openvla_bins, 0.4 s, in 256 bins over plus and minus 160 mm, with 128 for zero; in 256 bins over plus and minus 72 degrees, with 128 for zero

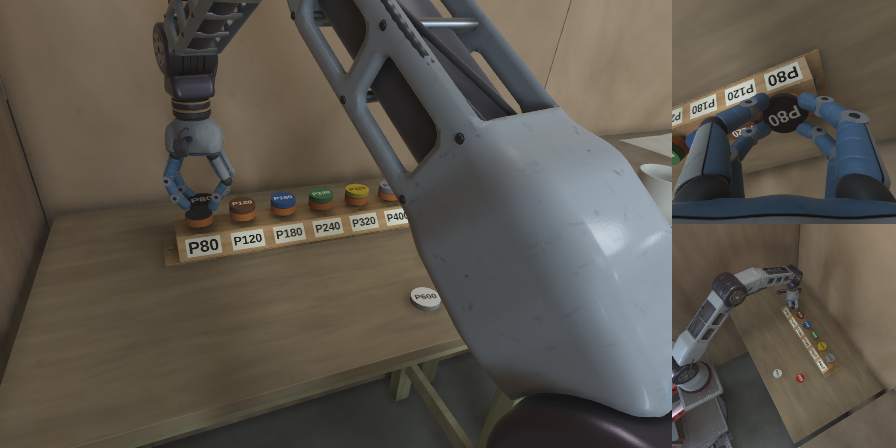R -243 -47 766, -6 87 49, -100 -2 -7, 30, tips 20 -23 146, 18 23 145, -18 22 145, -18 -23 145. Camera 465, 6 -86 -50

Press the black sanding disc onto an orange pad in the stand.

120 132 139 128 134 132 30 128 128 128 128 129 128 128 129 128 128 127 129
